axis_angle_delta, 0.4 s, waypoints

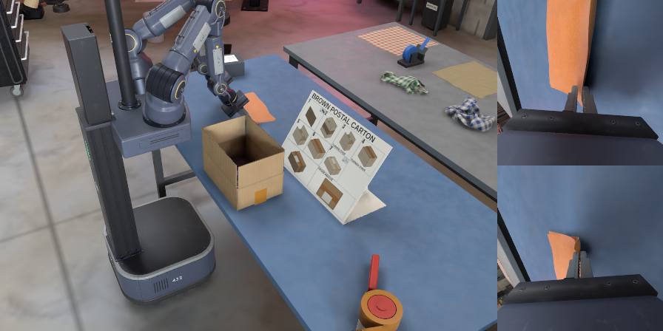R 450 -78 25, 59 -5 -81, -81 8 -59, 2. L 476 120 25, 59 -6 -81, -80 8 -59, 9. Base. Camera -367 -1591 1083, 38 69 -61, 88 -47 1

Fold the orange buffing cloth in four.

right position: 0.1 0.0 0.0; gripper: 1.8
left position: -0.1 0.0 0.0; gripper: 1.8
